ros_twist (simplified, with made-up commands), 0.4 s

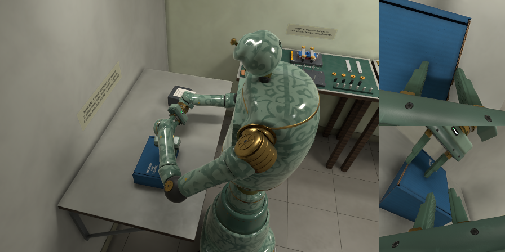R 417 -143 124, 25 96 -15, 50 0 86, 23. L 387 -26 88, 0 -21 -98, -100 1 0, 45. Base. Camera 123 811 1145, 14 -69 -71, -98 -20 1

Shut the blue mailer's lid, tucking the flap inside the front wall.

right_twist: {linear: {x: -0.039, y: -0.078, z: 0.009}, angular: {x: -0.08, y: -0.09, z: -0.24}}
right_gripper: {position: 0.030}
left_twist: {linear: {x: 0.005, y: 0.005, z: 0.035}, angular: {x: -0.01, y: 0.00, z: 0.00}}
left_gripper: {position: 0.045}
cmd_vel: {linear: {x: 0.000, y: 0.000}, angular: {z: 0.000}}
